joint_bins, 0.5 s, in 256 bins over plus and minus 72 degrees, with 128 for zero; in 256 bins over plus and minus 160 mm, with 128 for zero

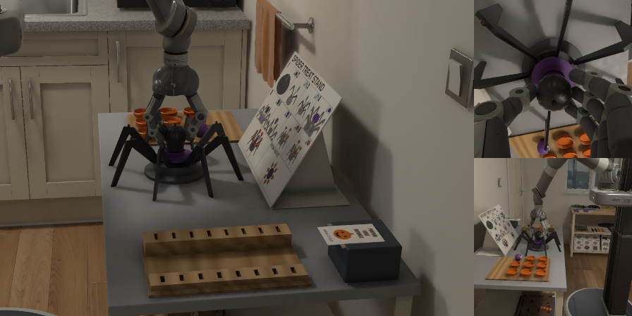R joints -46 67 -52 117 69 56 123, 516 10 111, 0 1 -100, -94 33 0, 51, tips 0 -37 176, 30 32 178, 0 37 179, -30 31 178. Torso joints 918. Base. Camera 263 -1825 781, 20 91 -37, 98 -21 3

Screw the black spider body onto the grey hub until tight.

127 130 126 128 129 130 146 61 128 127 128 128 128 128 128 129 128 128 129 128 128 128 128 128
